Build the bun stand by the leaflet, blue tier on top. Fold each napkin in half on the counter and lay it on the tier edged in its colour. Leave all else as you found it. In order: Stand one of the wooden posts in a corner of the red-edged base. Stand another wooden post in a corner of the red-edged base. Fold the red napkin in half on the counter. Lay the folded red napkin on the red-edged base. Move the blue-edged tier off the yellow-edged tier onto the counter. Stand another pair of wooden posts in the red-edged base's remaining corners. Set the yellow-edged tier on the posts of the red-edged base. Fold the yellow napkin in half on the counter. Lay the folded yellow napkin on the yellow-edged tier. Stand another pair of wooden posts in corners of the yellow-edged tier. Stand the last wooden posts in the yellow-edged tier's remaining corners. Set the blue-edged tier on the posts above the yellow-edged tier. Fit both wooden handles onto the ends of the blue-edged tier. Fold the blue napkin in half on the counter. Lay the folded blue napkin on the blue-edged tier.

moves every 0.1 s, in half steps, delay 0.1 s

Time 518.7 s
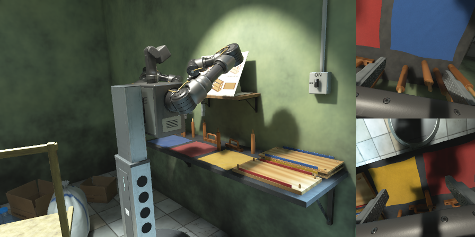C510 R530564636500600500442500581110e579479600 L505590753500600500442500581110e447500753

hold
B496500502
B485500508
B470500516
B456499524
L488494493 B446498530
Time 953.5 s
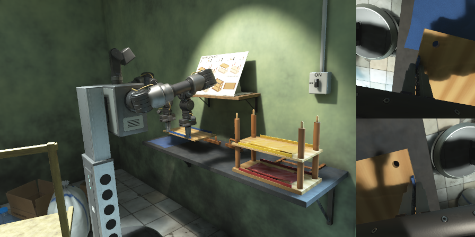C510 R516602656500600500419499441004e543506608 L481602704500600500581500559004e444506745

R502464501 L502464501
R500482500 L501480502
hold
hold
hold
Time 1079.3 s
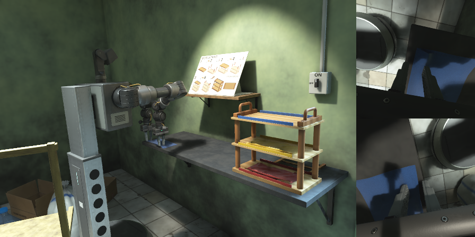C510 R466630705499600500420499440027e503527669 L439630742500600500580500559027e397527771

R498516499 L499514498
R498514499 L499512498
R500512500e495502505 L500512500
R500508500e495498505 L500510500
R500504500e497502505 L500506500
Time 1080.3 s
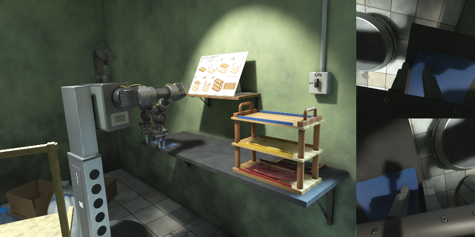C510 R466633705500600500420501440027e502529670 L439633742501600501580499560027e397530771

R502506501500500500492 L503504503499500502492
R505506503 L505504503
R505506505499500502490 L503504503500500500496
R503506503 L503504503
R503506503499500502496 L503504503500500500496
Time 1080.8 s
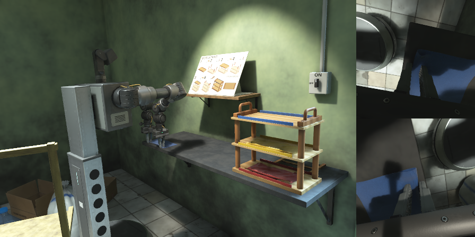C510 R467633705500600500420500440013e503529670 L439633742500600500580499559013e398530770

R505506503 L505504505
R505506503500500500494 L505504505498500501493
R507506504500500500494 L506504507500500500493
R510506506 L506504507
L506504507500500500495
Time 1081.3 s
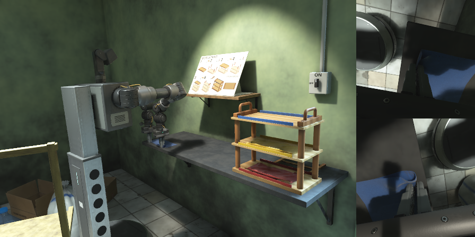C510 R467633706500600500420500440007e503529670 L440633743500600500581500559003e398530770

hold
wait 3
R505504503 L503502503
hold
R504502501500500500490 L503500503
R504498501 L503498503
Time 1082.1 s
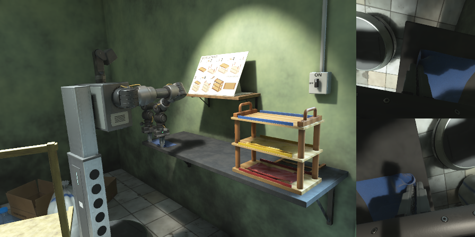C510 R468633706499600500420499440006e503529670 L441633743500600500581500559002e398530770

R504496501 L503494503
R504492501 L501490504
R502490501 L501488502
R502488501 L501490502
R502490499 L501490502
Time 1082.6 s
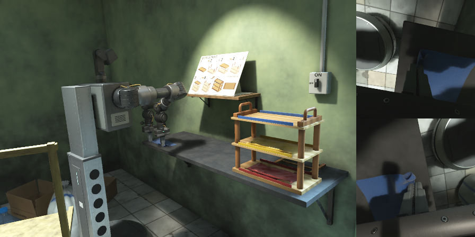C510 R469631707499600500420499440002e503527670 L442631744500600500581500559002e398528770

R504492501 L503492503
R504494501 L502494501
R502496499
hold
hold
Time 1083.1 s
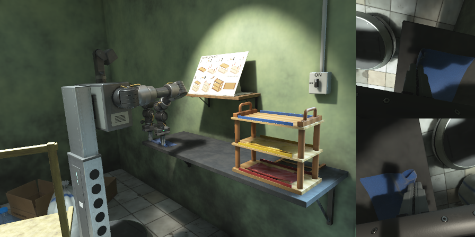C510 R469630707499600500420499440002e504526669 L442630744500600500581500559002e398527770

hold
R502494501 L501494504
R505488503 L504486505
R510478506 L508478508
R512474507 L511474509e503476497
R515470508 L513470511e503472497
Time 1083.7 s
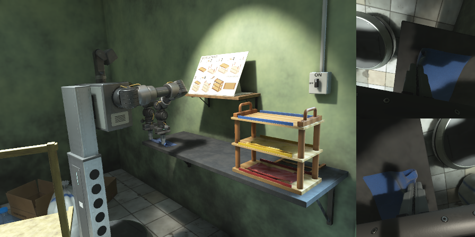C510 R471626708499600500420499440002e504524669 L444626745501600500581500559002e398524770

R515470508 L511470509e505474495
R513470509 L511470509
R513472509 L511470509
R513470509499500498500 L511470511
R510470506 L508470508
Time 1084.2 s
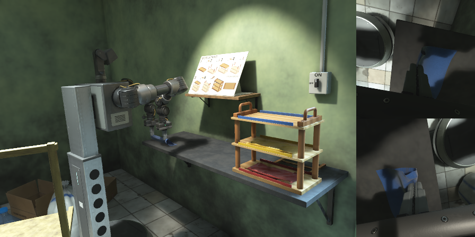C510 R474619710499600500420500440002e505518668 L446619747500600500581500559002e398518769

R507470504501500498500 L506470507502500499500
R505468503 L505468505
R505468503501500498500e497470497 L505468503501500498500
R505468503 L503470503
R505470503501500498500 L504470505504500499500
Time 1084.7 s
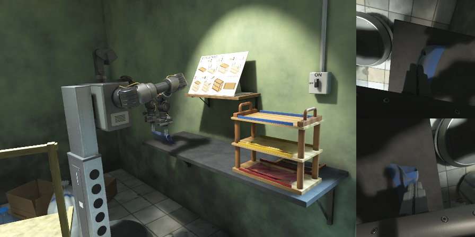C510 R476611712501600501420502440002e504511666 L448611748502600500581498559002e397513769

R504470501 L503470503504500499500
R504470499501500498500 L502468501
R501470498 L500468500501500498500
R497470497 L495470497
R492470494499500498500 L491472496
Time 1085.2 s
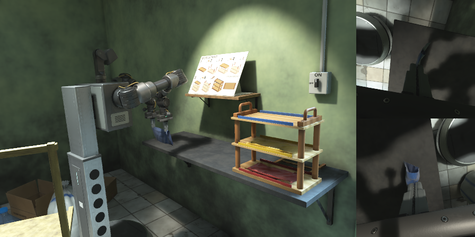C510 R476604712502600503420504440002e504506665 L449604749503600502580496559002e395508769

R492472494 L491472496
R492472494501500498500 L492472494502500499500
R494478493 L493478496
R496484495 L495484497
R497490497 L496492499
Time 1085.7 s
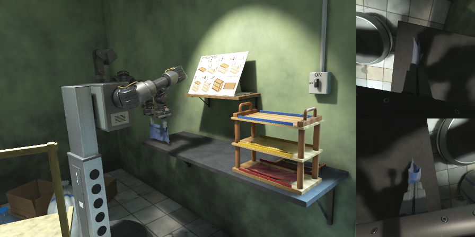C510 R474597711504600504420505440002e504502664 L447597748504600503580495559002e393504770

hold
hold
L500500500
hold
hold
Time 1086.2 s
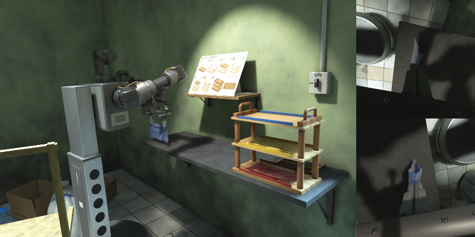C510 R474596711504600503420505440002e504501663 L447596748504600503580495559002e393503769

hold
hold
hold
hold
hold
